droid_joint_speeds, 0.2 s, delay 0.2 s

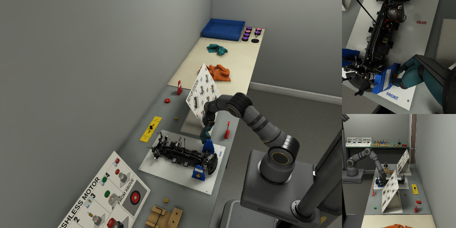R joints 12 52 -26 92 -134 -72 148, 400 -105 47, -58 64 -50, 65 0 -76, 5, tips 13 27 104, 13 52 105, 5 37 55. Torso joints 583. Base. Camera 230 706 1066, 32 -66 -68, -92 -38 -6

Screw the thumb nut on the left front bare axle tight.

[0.00, 0.00, 0.00, 0.00, 0.00, 0.00, 0.00, 1.00, -0.002, -0.007, 0.000, 0.000, 0.011, 0.002, 0.000, 0.005, -0.003, 0.000, 0.000, 0.000, 0.00]
